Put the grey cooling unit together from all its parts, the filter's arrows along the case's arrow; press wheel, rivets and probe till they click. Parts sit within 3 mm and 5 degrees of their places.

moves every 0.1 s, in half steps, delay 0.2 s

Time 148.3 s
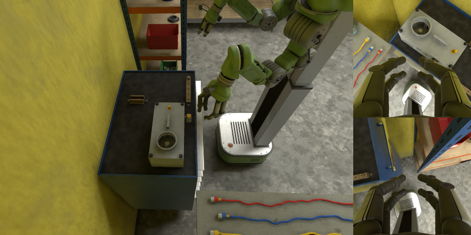C557 R537688528461591510523499597024t518480647i518520647m482520646r482480647e626671527 L529672369464590477446500584026t518521647i518479646m482479647r482520646e601666414

L503498501
hold
hold
hold
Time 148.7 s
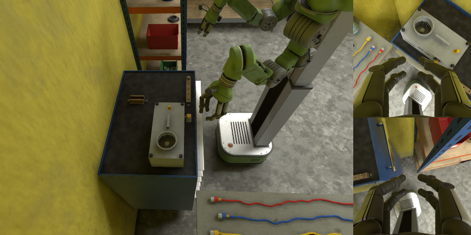C557 R537688528461591510523499597024t518480647i518520647m482520646r482480647e626672527 L530672368464590477445500584026t518521647i518479646m482479647r482520646e601666414

hold
hold
hold
hold
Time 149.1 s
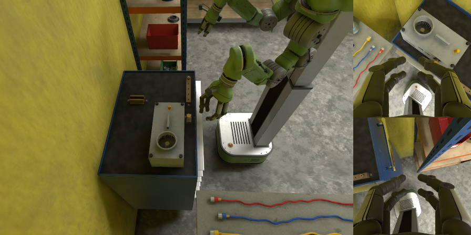C557 R537688528461591510523499597024t518480647i518520647m482520646r482480647e626672527 L530672368464590477445500584026t518521647i518479646m482479647r482520646e601665414

done
